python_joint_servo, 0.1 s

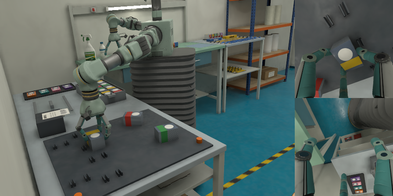R joints 100 48 -82 126 -117 121 133, 384 -203 199, 0 0 -100, 10 100 0, 142, tips 0 -82 147, 71 41 147, -71 41 147. L joints 78 95 -96 43 -103 93 -43, 174 824 51, 0 0 -100, 77 63 0, 64, tips 0 43 146, 33 -21 147, -33 -21 146. Torso joints 315. Base. Camera -182 1588 478, 18 -92 -34, -98 -16 -8
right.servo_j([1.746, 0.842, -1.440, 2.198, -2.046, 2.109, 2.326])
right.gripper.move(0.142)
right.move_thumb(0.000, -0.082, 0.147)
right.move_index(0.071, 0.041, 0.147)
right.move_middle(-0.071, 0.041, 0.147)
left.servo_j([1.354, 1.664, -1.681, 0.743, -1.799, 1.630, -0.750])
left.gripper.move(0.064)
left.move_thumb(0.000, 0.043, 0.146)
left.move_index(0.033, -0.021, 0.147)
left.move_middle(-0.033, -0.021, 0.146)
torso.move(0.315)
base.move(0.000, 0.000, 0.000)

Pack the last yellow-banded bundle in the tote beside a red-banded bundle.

right.servo_j([1.746, 0.841, -1.440, 2.197, -2.046, 2.110, 2.326])
left.servo_j([1.353, 1.661, -1.684, 0.738, -1.795, 1.629, -0.752])
left.gripper.move(0.047)
left.move_thumb(0.000, 0.033, 0.144)
left.move_index(0.027, -0.012, 0.144)
left.move_middle(-0.027, -0.013, 0.144)
